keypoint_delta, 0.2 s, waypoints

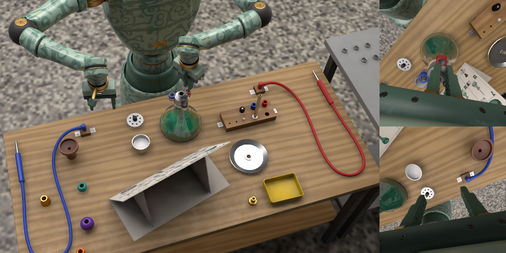R -267 1465 1039, 0 100 -1, -100 0 -9, 68. L 40 1474 1148, 2 100 0, 77 -1 -64, 11. Base. Camera 1719, 3 84 55, 100 -3 0

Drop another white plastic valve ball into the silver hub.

R500500500501499500501500500 L497510500495500503502500498
